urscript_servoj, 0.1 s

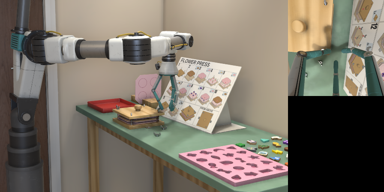R joints 101 57 -93 92 -88 91 -121, 566 -285 74, 0 0 -100, 91 -42 0, 39, tips 0 -25 199, 23 13 199, -23 13 199. Torso joints 259. Base. Camera -488 -1997 518, 47 86 -19, 88 -48 0
servoj([1.7714, 1.0026, -1.6248, 1.6046, -1.5306, 1.5854, -2.1108])
rq_move(198)
set_thumb([0.000, -0.025, 0.199])
set_index([0.023, 0.013, 0.199])
set_middle([-0.023, 0.013, 0.199])
set_torso([0.259])
set_base([0.000, 0.000, 0.0000])

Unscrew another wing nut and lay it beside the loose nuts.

servoj([1.7710, 1.0361, -1.6183, 1.6995, -1.5327, 1.5848, -2.0460])
set_index([0.022, 0.013, 0.199])
set_middle([-0.022, 0.013, 0.199])
